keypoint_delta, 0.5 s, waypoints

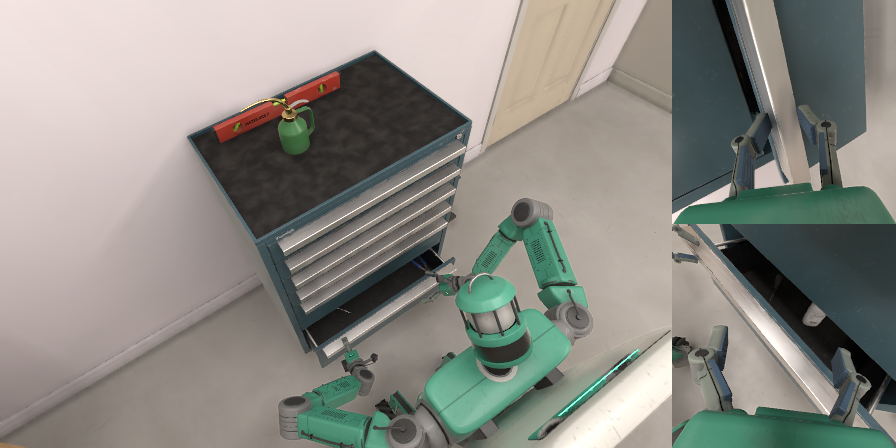R 238 1546 760, -79 58 21, 26 0 97, 112. L -95 1648 568, -30 48 83, 25 87 -42, 34. Base. Camera 2039, -7 81 58, 100 8 0

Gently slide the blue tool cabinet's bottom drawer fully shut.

R500500500 L456501568498494503501509496
